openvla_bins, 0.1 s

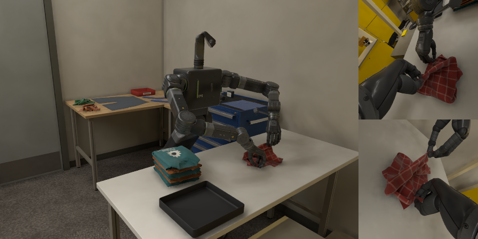R 423 253 1500, 3 95 30, 95 -12 29, 0, tips 17 45 119, 21 59 124, 4 61 124, -13 61 122, -28 63 110. L 522 139 1561, -2 96 29, 24 -27 93, 0, tips 18 -46 121, 23 -59 126, 4 -55 124, -13 -52 122, -28 -53 109. Base. Camera 1482, 2 -96 -29

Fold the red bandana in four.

129 128 128 128 128 128 0 128 128 128 128 127 128 128 128 128 128 128 128 128 127 128 128 128 128 128 128 128 0 128 128 128 128 128 128 128 128 128 128 128 128 128 128 128 128 128 128
